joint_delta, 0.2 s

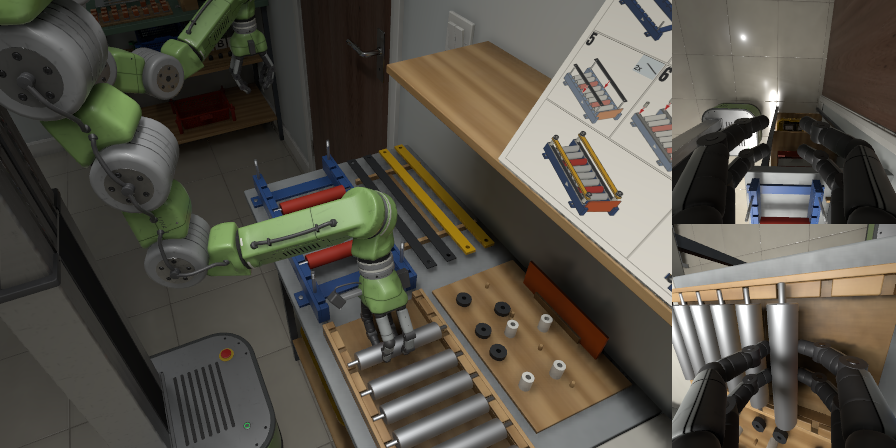R joints 18 19 -26 112 118 119 28, 437 -408 47, 0 -39 -92, 1 92 -39, 25, tips 18 -20 146, 18 21 146, -18 21 146, -18 -20 146. L joints 32 -7 57 66 66 -155 -145, 443 420 170, 0 0 -100, 100 0 0, 33, tips 18 25 147, 18 -25 147, -18 -25 147, -18 25 147. Torso joints 805. Base. Camera 190 -835 799, 25 69 -68, 92 -39 -5

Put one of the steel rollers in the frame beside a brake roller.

R456487515549429601459485t500524489i500466483m500466483r500534483 L500501496502498503497501i500500500m500500500r500500500 T501 B500500500
